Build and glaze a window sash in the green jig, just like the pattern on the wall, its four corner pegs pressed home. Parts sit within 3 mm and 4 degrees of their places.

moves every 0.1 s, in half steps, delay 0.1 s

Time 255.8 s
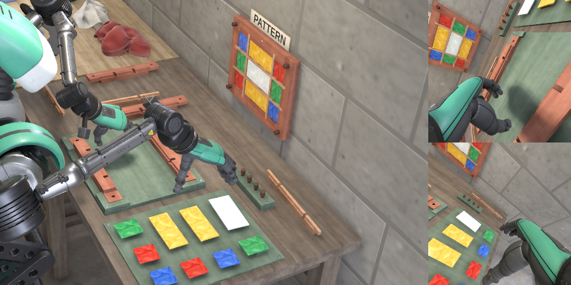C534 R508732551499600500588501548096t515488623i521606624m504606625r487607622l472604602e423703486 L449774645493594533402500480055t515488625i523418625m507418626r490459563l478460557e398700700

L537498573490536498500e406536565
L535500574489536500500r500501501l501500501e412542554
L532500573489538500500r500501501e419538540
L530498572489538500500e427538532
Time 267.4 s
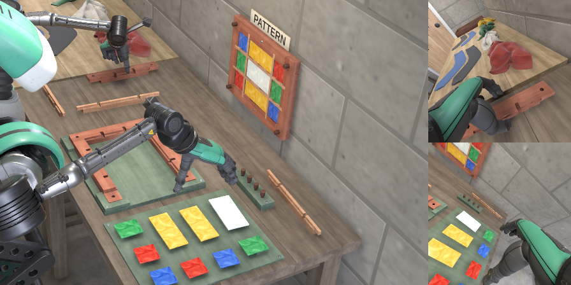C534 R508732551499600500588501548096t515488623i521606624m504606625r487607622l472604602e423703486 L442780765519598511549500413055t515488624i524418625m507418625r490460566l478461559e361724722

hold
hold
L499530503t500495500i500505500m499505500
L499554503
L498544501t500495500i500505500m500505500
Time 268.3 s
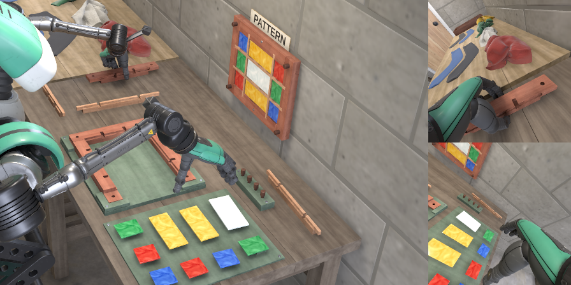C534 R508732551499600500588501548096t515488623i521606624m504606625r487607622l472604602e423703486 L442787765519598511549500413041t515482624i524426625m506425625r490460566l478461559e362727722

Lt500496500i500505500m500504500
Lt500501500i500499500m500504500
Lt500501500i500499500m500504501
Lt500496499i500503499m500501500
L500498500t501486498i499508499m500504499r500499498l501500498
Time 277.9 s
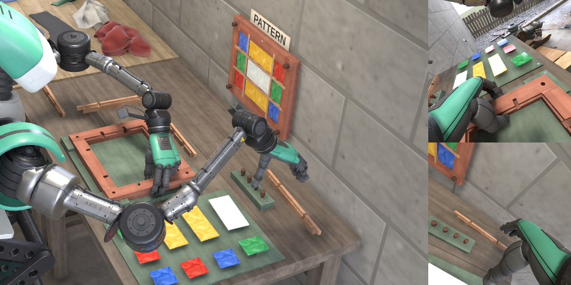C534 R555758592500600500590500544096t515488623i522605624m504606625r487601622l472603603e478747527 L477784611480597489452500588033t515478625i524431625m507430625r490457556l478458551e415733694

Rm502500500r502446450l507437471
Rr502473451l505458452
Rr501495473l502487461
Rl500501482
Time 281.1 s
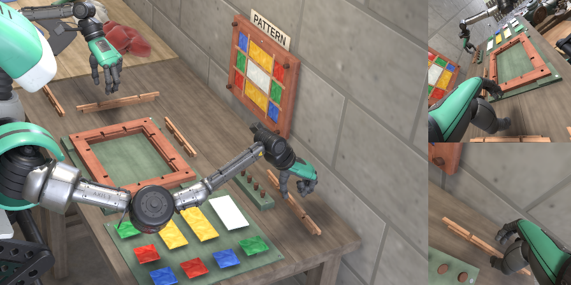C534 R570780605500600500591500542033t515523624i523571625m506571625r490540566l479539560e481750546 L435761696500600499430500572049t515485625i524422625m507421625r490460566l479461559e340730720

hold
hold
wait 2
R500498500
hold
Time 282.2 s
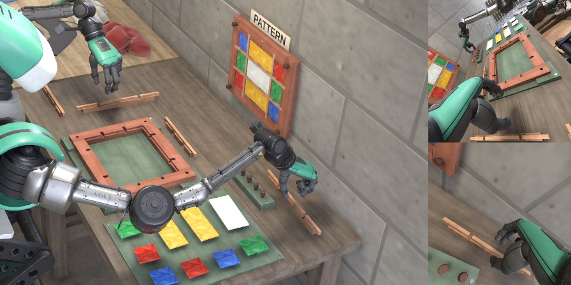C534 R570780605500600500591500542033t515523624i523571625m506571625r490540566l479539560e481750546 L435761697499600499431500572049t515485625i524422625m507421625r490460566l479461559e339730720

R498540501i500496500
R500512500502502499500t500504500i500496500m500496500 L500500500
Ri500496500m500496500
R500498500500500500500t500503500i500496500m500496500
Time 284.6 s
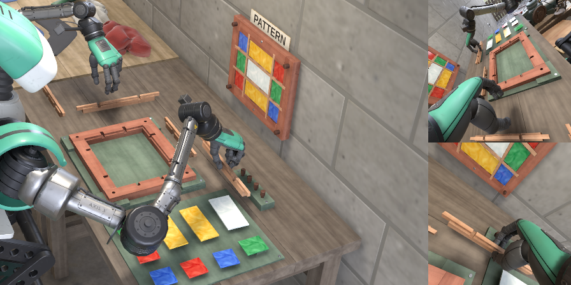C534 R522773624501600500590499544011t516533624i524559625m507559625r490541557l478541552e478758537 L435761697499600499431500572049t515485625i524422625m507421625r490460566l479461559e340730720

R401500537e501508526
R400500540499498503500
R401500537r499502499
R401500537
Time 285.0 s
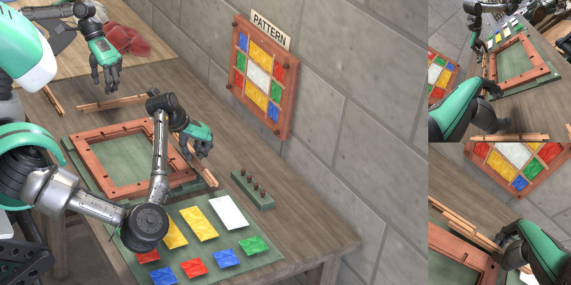C534 R501773632500600501589500545011t516533624i524559625m507559625r490542556l478542551e478760541 L435761697499600499431500572049t515485625i524422625m507421625r490460566l479461559e339730720

R403500538500498500500
R403500538e500502555
R404498536498498501500e507480551
R410500533e513460545
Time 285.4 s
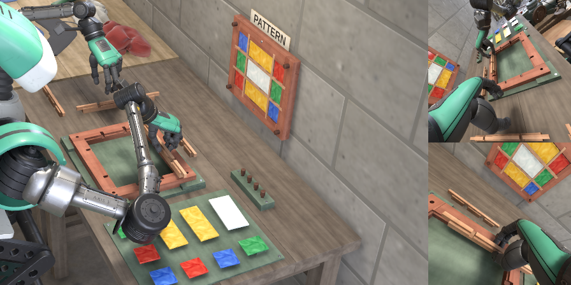C534 R481773640501600501589499546011t516533624i524559625m507559625r489543556l478542551e478762552 L435761697499600499431500572049t515485625i524422625m507421625r490460566l479461559e339730720

R433514525501498502500e511464530
R459524516501498502500e507478512
R481520506e503490503
hold
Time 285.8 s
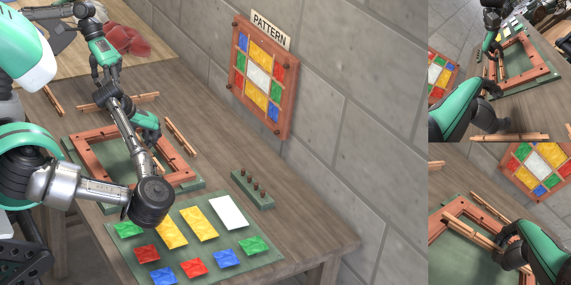C534 R468777645500600500588499547011t516533624i524559625m507559625r489543556l478542551e480755559 L435761697499600499431500572049t515485625i524422625m507421625r490460566l479461559e340730720

hold
hold
R502500499499500498500
R502504499498502496500
R500510500
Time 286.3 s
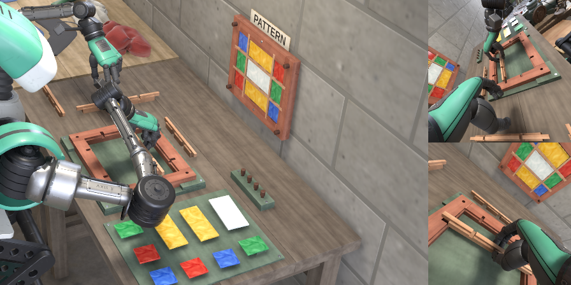C534 R468777645501600500588499547011t516533624i524559625m507559625r489543556l478542551e480755559 L435761697499600499431500572049t515485625i524422625m507421625r490460566l479461559e339730720

R500518500
R500520500t502517495
R500520500
R500512500
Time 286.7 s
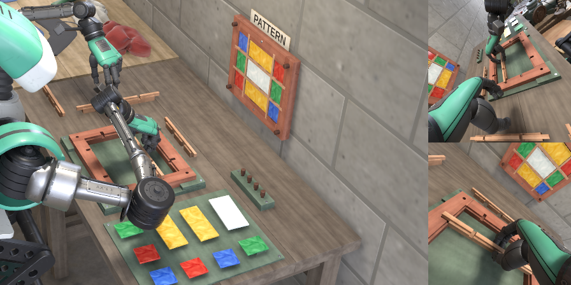C534 R468781645502600500588499547011t516533624i524559625m507559625r489543556l478542551e480756559 L435761697499600499431500572049t515485625i524422625m507421625r490460566l479461559e339730720

hold
hold
R499506498t502513496i498494498m499494498
R499510498t501504499i499498499m500498499
R500508500t500499500i500501500m500501500
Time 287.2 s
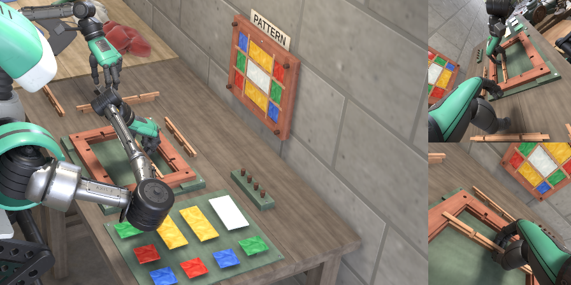C534 R468782645502600500588499547011t516533624i524559625m507559625r489543556l478542551e479757558 L435761697499600499431500572049t515485625i524422625m507421625r490460566l479461559e339730720

R500498500t500499500i501501500
R500486500t500498500i501502500m500502500
R500468500t500498500i500502500m500502500
R500450500t500495500i500505500m500506500r500499501l500499501e513456510
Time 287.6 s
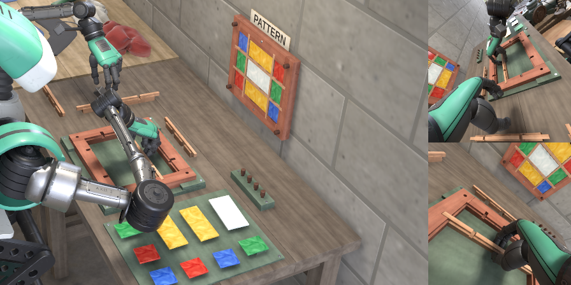C534 R468782645502600500588499547015t516531624i525561625m507561625r489543556l478542551e479757558 L435761697499600499431500572049t515485625i524422625m507421625r490460566l479461559e339730720

R498442501t500496500i499505500e517434508
R498460501i500504500r500498506l501498505e511452504
R499484498r500499504l501499504
Ri500501500m500501500r500499507
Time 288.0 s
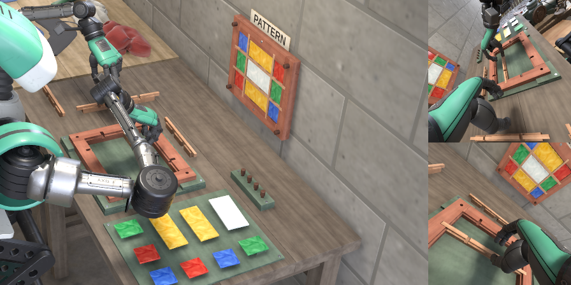C534 R468773645502600500588498547025t515526624i524566625m507566625r490542558l478540553e482747559 L435761697499600499431500572049t515485625i524422625m507421625r490460566l479461559e339730720

Rl501500504
Rr500499505l501499504
Rr500500502
R498494501 L499494498
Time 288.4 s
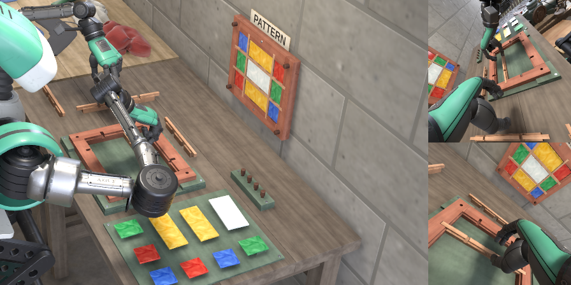C534 R468772645502600500588499547026t515526624i524567625m507567625r490541565l479539558e482747559 L435761697499600499431500572049t515485625i524422625m507421625r490460566l479461559e339730720

R498484501499500498500e491504504 L497484499501500497500e497490497
R500470500e482500504 L497470499e496476495
R497456499501500497500e477486497 L497456499e498464495
R497448497e475476498 L497448499e502462495
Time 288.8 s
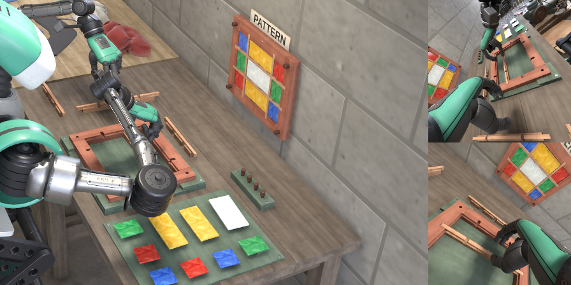C534 R468769645502600499588498547026t515526624i524567625m507567625r490541566l479539559e480747560 L435757697500600500431500572049t515485625i524422625m507421625r490460566l479461559e339728720

R499442498e476472500 L497442499e502460495
R500450500e478470499 L500448500e502462495
R500458500e479468496 L501456502e502462495
R500460500e480466494 L500460500e499462494
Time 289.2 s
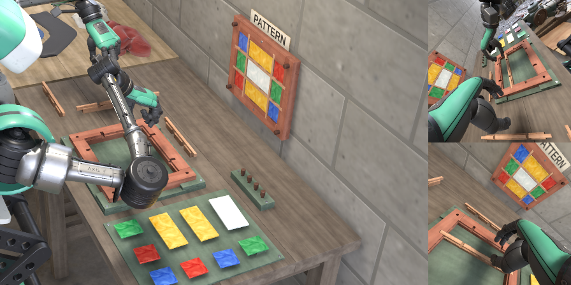C534 R468757645503600500588497547026t515526624i524567625m507567625r490541566l479539559e475741560 L435746696501600500431501572049t515485625i524422625m507421625r490460566l479461559e339720719

R500458500e480466494 L499458498e499462494
R500458500e481466495 L499458498e499464494
R500458500e481466495 L500460500e502466495
R500458500e481468495 L501458502e502466495
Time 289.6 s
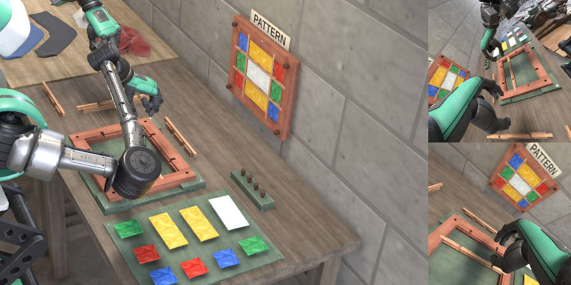C534 R468748645503600500588497547026t515526624i524567625m507567625r490541566l479539559e471734559 L435737696500600500431500572049t515485625i524422625m507421625r490460566l479461559e340712718

R500458500e481466497 L503456501e504466494
R500460500e481468497 L500458500e504468494
R500462500e479472498 L500462500e504470494
R500460500e478474501 L500462500e506472493
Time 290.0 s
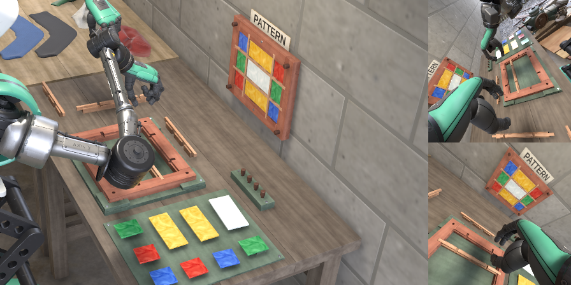C534 R468740645503600500588498547026t515526624i524567625m507567625r490541566l479539559e467727559 L435728696500600500431501572049t515485625i524422625m507421625r490460566l479461559e341705716

R500466500e478478501 L502466499e506476493
R502476499499500503500e478484499 L502476499e506480493
Re479500503 L503488501501500502500e507496495
R500498500500500500500 L501498502e505506498
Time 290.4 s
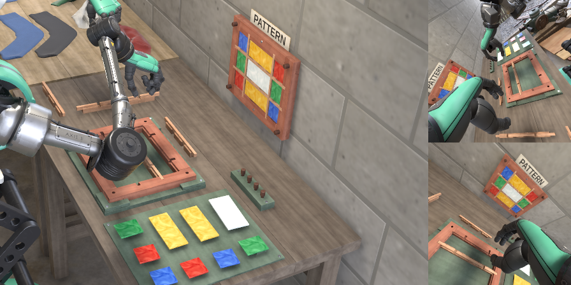C534 R468733645502600500588498547026t515526624i524567625m507567625r490541566l479539559e462722559 L435721696500600500431501572049t515485625i524422625m507421625r490460566l479461559e342699715

R500504500
hold
hold
L508504518500508500500t500498500i500501500m499502500
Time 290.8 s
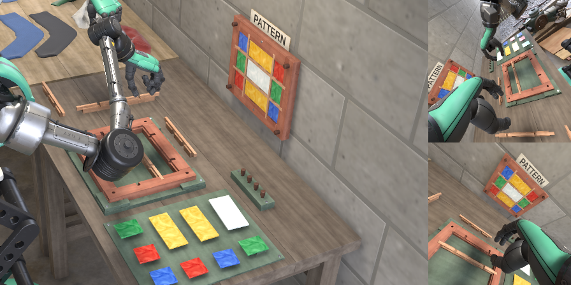C534 R468733645502600499588499547026t515526624i524567625m507567625r490541566l479539559e461723559 L435721697499600500431500572049t515485625i524422625m507421625r490460566l479461559e342700715

L516516541499518498500t500494500i500505500m499505500
L522542556499522498500m500505500
L525566557500524500500t500495500i500505500m500505500
L522584549500522500500t500496499i499502499m500502499
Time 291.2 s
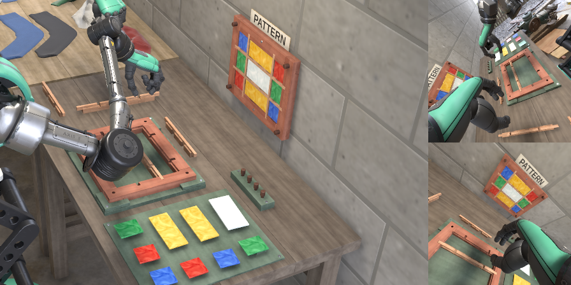C534 R468733645502600500588498547026t515526624i524567625m507567625r490541566l479539559e461723559 L438725704500600499438501579041t515481625i524426625m506425625r490460566l479461559e347702714

L518590540500518500500t501490498i499505499m500505499r500499498l500500499
L512596532502514499500t500497500i500502500m500502500r500499500l500500501
L509598526502512499500t501492498i500504499m500505499r500500499l500500499
L507600521502508499500t499504501i500499501m500499501r500500501l500500501
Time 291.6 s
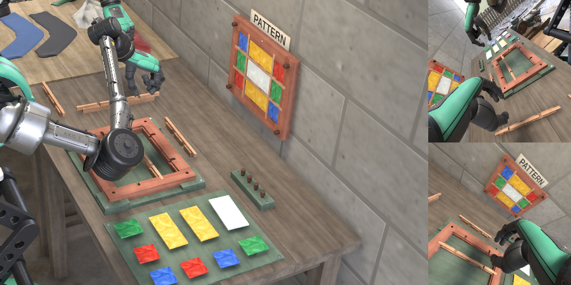C534 R468733645502600499588499547026t515526624i524567625m507567625r490541566l479539559e461723559 L442745713500600499450501587028t516473624i523430625m506430625r490459565l478461559e355709712

L507598516502506499500
L505600511502506499500r500500501e520524487
L503596507t500502500m500499500
L502578504
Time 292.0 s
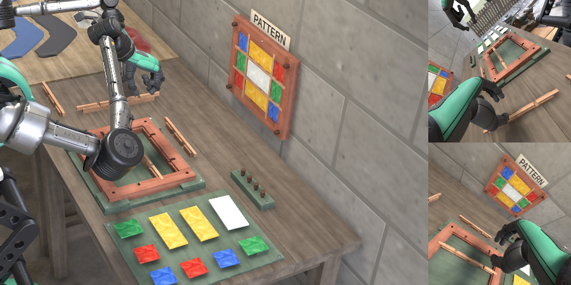C534 R468733645502600500588498547026t515526624i524567625m507567625r490541566l479539559e461723559 L444766716500600499455501589032t515476625i523429626m506429626r490459566l478461560e360715709

L501560502
L501532502
L500510500500500500500
hold
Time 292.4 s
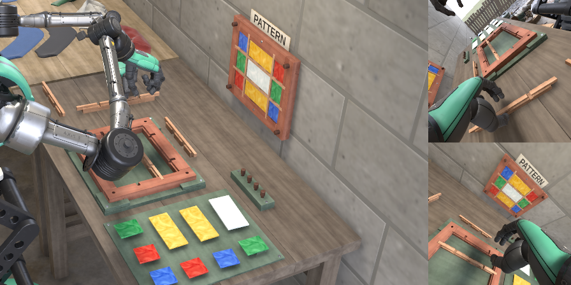C534 R468733645502600499588499547026t515526624i524567625m507567625r490541566l479539559e461723559 L444780717500600499455501589033t515477624i523429626m506429625r490460566l478461560e362719706

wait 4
L500498500
hold
hold
L502526499500502500500t500495500i500506500m500505500
L502550499
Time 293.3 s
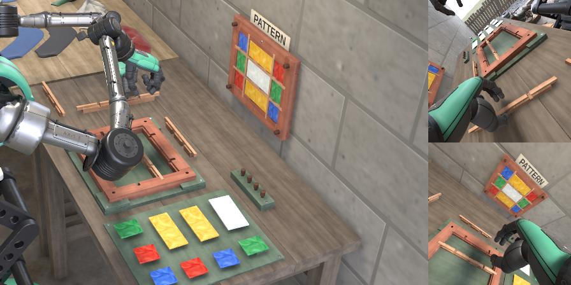C534 R468733645502600500588499547026t515526624i524567625m507567625r490541566l479539559e461723559 L444779717500600499455501589033t515477624i523429626m506429625r490460566l478461560e362719706

L500542500501502502500i500506500m500505500
Lt500496500i500506500m500505500
L500500500i500506500m500505500
Lt500496500i500507500m500505500
